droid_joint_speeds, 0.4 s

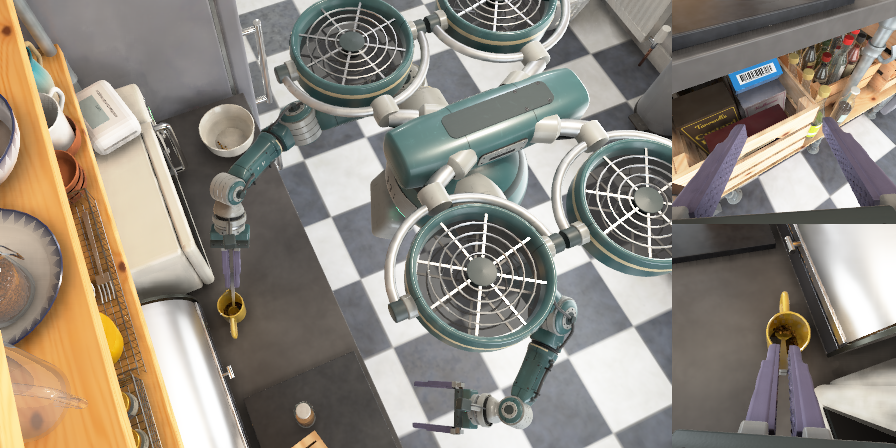R joints 72 17 -64 55 -96 64 -40, 511 -28 1021, 28 53 -80, 92 -38 7, 9. L joints -36 27 41 87 98 -68 99, 218 369 865, 66 -44 -61, -47 -88 13, 80. Torso joints 632. Camera 469 435 2260, -17 -37 -91, -92 40 1

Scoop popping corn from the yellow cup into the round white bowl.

[-0.23, 0.30, 0.14, 0.41, 0.07, -0.23, 0.06, 1.00, 0.00, 0.00, 0.00, 0.00, 0.00, 0.00, 0.00, 0.00, 0.000]
